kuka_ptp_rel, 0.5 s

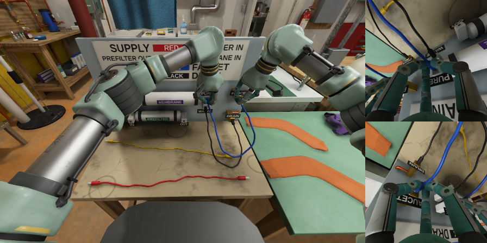R joints 92 40 -69 80 129 -118 -20, 602 -242 207, 20 21 -96, -19 97 17, 3, tips 0 -20 144, 4 1 146, -5 2 147. L joints 97 -6 -76 57 116 -110 3, 600 -117 207, 24 -16 -96, 11 98 -14, 3, tips 0 19 144, 5 -2 145, -4 -3 147. Torso joints 284. Base. Head 0 41. Camera 105 -3 528, 75 0 -66, 0 -100 0

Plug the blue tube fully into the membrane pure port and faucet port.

R: PTP_REL {A1 -0.29, A2 -1.99, A3 0.35, A4 -3.99, A5 -1.06, A6 -0.02, A7 -2.18}
R: GRIP(56.1)
L: PTP_REL {A1 -0.36, A2 -1.13, A3 0.71, A4 -4.46, A5 -1.05, A6 0.48, A7 -3.66}
L: GRIP(56.1)
